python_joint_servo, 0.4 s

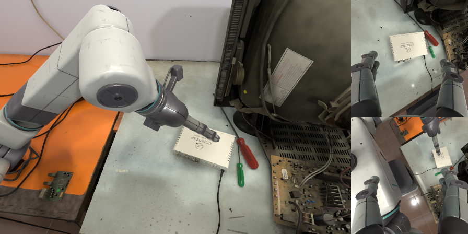R joints 113 60 -36 132 -46 93 -63, 249 -127 432, 11 56 -82, 90 -40 -16, 126, tips 0 -75 146, 12 74 147, -12 74 147. L joints 75 34 -46 125 -113 99 -43, 472 26 193, 33 -35 -88, -48 -86 17, 126, tips 0 75 145, 12 -74 147, -12 -74 147. Torso joints 147. Camera 223 10 537, 61 9 -78, 11 -99 -3
right.servo_j([1.969, 1.040, -0.629, 2.295, -0.797, 1.629, -1.105])
right.gripper.move(0.126)
right.move_thumb(0.000, -0.075, 0.146)
right.move_index(0.012, 0.074, 0.147)
right.move_middle(-0.012, 0.074, 0.147)
left.servo_j([1.305, 0.588, -0.804, 2.185, -1.979, 1.732, -0.754])
left.gripper.move(0.126)
left.move_thumb(0.000, 0.075, 0.145)
left.move_index(0.012, -0.074, 0.147)
left.move_middle(-0.012, -0.074, 0.147)
torso.move(0.147)

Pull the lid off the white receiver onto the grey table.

right.servo_j([2.115, 0.940, -0.805, 2.243, -0.839, 1.733, -0.833])
left.servo_j([1.311, 0.443, -1.025, 2.077, -2.203, 1.784, -0.580])
torso.move(0.146)
